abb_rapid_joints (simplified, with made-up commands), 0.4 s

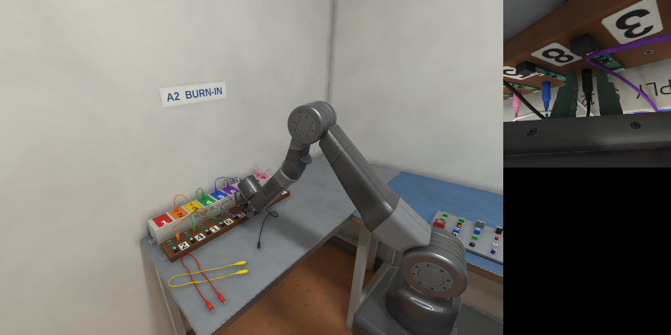R joints -11 53 87 -84 27 114, 744 25 845, 61 -34 -71, 49 87 0, 20. Torso joints 390. Base. Camera 4 563 1406, 72 -57 -39, -64 -76 -7
MoveAbsJ [-11.2,52.6,87.2,-84.0,27.2,114.3], v10, fine, tool0;
g_MoveTo 20.3;
Set_torso [390.0];
Set_base [0.0,0.0,0.0];

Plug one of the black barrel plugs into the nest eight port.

MoveAbsJ [-11.4,52.3,87.5,-83.7,27.4,114.1], v10, fine, tool0;
g_MoveTo 28.3;
